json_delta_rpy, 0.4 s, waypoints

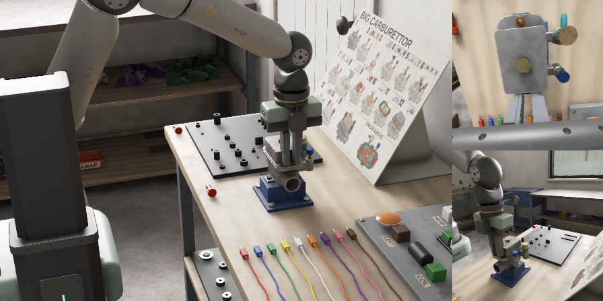R -12 -476 967, 0 0 -100, 0 -100 0, 10. Camera -1285 -23 1649, 87 -22 -44, -26 -96 -3

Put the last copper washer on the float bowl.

{"arm": {"position": {"x": 0.0, "y": 0.0, "z": -2.6}, "rotation": {"roll": -0.2, "pitch": -0.2, "yaw": 0.0}, "grip": 0.07}}
